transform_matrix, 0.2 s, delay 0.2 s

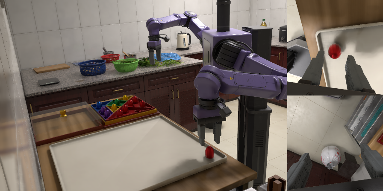R 400 -245 200, 0 0 -100, 36 93 0, 94. L 212 555 69, 0 0 -100, 98 21 0, 42. Base. Camera 348 1365 502, 8 -95 -31, -99 -6 -8
right matrix: -0.932 0.364 0.001 0.400 0.364 0.932 0.002 -0.245 0.000 0.002 -1.000 0.200; gripper: 0.094
left matrix: -0.208 0.978 -0.002 0.212 0.978 0.208 -0.002 0.555 -0.002 -0.003 -1.000 0.069; gripper: 0.042
base: 0.000 0.000 0.000

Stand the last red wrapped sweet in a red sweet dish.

left matrix: -0.208 0.978 -0.003 0.212 0.978 0.208 -0.001 0.556 -0.001 -0.003 -1.000 0.057
